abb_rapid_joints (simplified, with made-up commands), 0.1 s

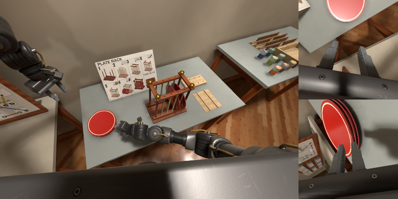R joints 24 6 -75 84 -6 -31 -61, 408 171 857, 38 72 -58, -27 -52 -81, 14. L joints 118 50 -127 111 -69 11 -149, 481 380 1132, 0 0 -100, -89 45 -1, 40. Torso joints 896. Base. Head -4 56. Camera 121 -6 1580, 56 -4 -83, -8 -100 0
T_ROB_R: MoveAbsJ [23.6,5.5,-75.3,83.6,-6.1,-31.4,-60.8], v10, fine, tool0;
T_ROB_R: g_MoveTo 13.6;
T_ROB_L: MoveAbsJ [118.1,49.6,-127.2,111.1,-69.4,11.2,-149.2], v10, fine, tool0;
T_ROB_L: g_MoveTo 40.5;
Set_torso [896.3];
Set_base [0.0,0.0,0.0];
Set_head [-4.3,56.1];

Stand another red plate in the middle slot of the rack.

T_ROB_R: MoveAbsJ [23.8,2.0,-75.9,75.2,-4.2,-25.6,-62.3], v400, fine, tool0;
T_ROB_L: MoveAbsJ [118.1,49.6,-127.2,111.0,-69.4,11.2,-149.2], v10, fine, tool0;
Set_head [-4.2,56.1];
